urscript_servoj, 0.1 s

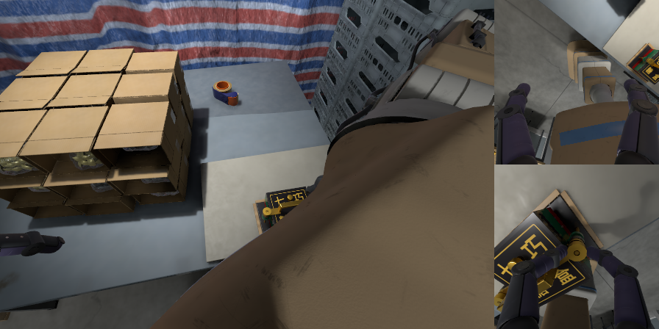R joints -1 89 -76 130 -16 -40 -93, 59 -422 143, 0 0 -100, -97 -22 0, 23, tips 0 -20 146, 0 20 146. L joints 133 18 -84 120 -84 45 -73, 254 128 548, 0 0 -100, 0 -100 0, 126, tips 0 75 146, 0 -74 147. Torso joints 667. Base. Head -48 56. Camera 61 -55 774, 37 -41 -83, -74 -67 0
servoj([-0.0228, 1.5578, -1.3276, 2.2642, -0.2775, -0.6903, -1.6197]) # right
rq_move(208) # right
set_thumb([0.000, -0.020, 0.146]) # right
set_index([0.000, 0.020, 0.146]) # right
servoj([2.3278, 0.3129, -1.4656, 2.0908, -1.4621, 0.7864, -1.2777]) # left
rq_move(0) # left
set_thumb([0.000, 0.075, 0.146]) # left
set_index([0.000, -0.074, 0.147]) # left
set_torso([0.667])
set_base([0.000, 0.000, 0.0000])
set_head([-0.8389, 0.9769])

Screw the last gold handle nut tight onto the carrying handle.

servoj([-0.0213, 1.5569, -1.3260, 2.2647, -0.2838, -0.6877, -1.6211]) # right
rq_move(244) # right
set_thumb([0.000, -0.005, 0.139]) # right
set_index([0.000, -0.003, 0.137]) # right
